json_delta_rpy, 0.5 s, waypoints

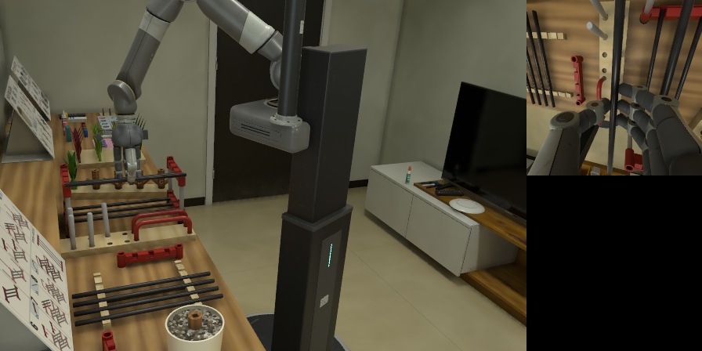R 425 338 220, -16 8 -98, 88 -43 -18, 8, tips 0 -17 176, 30 15 178, 0 15 178, -30 14 178. Base. Camera -872 1225 846, 59 -72 -36, -75 -65 6

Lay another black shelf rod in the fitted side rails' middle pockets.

{"arm": {"position": {"x": 115.9, "y": -62.9, "z": 22.5}, "rotation": {"roll": -0.5, "pitch": -0.2, "yaw": 0.0}, "grip": 0.00, "thumb": {"thumb_x": 0.0, "thumb_y": 9.2, "thumb_z": -4.1}, "index": {"index_x": 0.0, "index_y": -5.1, "index_z": -1.7}, "middle": {"middle_x": 0.0, "middle_y": -5.1, "middle_z": -1.8}, "ring": {"ring_x": 0.0, "ring_y": -5.1, "ring_z": -1.7}}}
